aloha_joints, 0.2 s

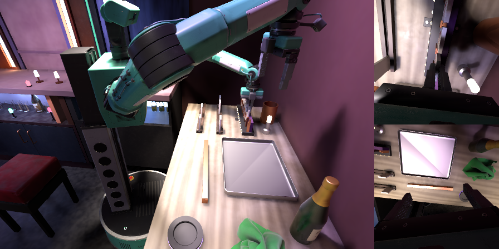R joints 149 52 -128 85 -59 105 -155, 550 -423 429, 0 0 -100, 0 -100 0, 110. L joints 103 -2 -114 56 -66 78 -55, 703 -57 122, 0 1 -100, 95 -30 0, 7. Torso joints 611. Base. Camera 207 -924 614, 14 84 -53, 99 -17 -1
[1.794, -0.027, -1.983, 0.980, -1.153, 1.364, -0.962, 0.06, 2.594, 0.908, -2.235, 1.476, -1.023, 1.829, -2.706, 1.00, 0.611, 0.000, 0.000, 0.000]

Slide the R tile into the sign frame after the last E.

[1.776, -0.032, -2.003, 0.982, -1.155, 1.336, -0.959, 0.04, 2.595, 0.908, -2.235, 1.476, -1.023, 1.830, -2.706, 1.00, 0.611, 0.000, 0.000, 0.000]
